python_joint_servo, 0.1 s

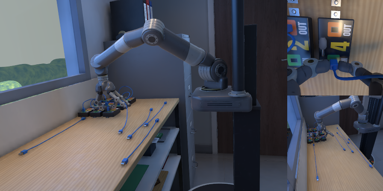R joints -43 53 -55 84 -112 -84 4, 655 100 43, -8 0 -100, -100 -3 8, 12, tips 0 -21 158, 30 120 161, 0 14 159, -30 124 158. Torso joints 710. Base. Camera -11 1330 378, 33 -92 -19, -94 -32 -9
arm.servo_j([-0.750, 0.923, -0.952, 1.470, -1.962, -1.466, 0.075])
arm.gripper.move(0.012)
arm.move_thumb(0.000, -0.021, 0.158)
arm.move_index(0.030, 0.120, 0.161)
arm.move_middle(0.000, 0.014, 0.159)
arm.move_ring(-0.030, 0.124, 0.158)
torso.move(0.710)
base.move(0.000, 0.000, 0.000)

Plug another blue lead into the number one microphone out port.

arm.gripper.move(0.000)
arm.move_thumb(0.000, 0.004, 0.141)
arm.move_index(0.030, 0.115, 0.165)
arm.move_middle(0.000, -0.020, 0.132)
arm.move_ring(-0.030, 0.117, 0.164)
